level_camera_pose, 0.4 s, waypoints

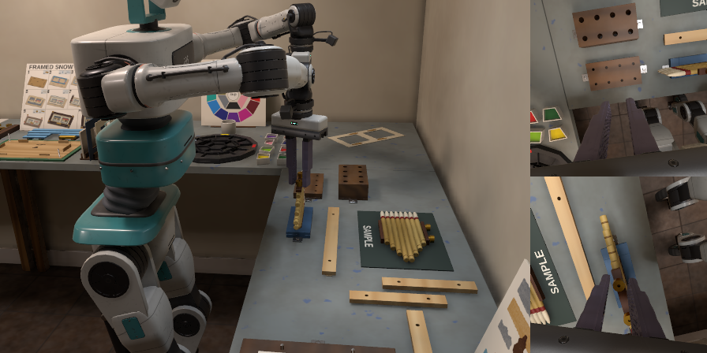R 72 490 1204, 0 100 0, -85 0 53, 27. L 95 379 1467, 0 100 0, -13 0 -99, 24. Base. Camera 628, -1 37 93, 100 3 0
R518622551500600500415500553027 L524595617500600500487500401024 B500500500

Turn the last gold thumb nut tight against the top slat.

R518622551500600500445500583000
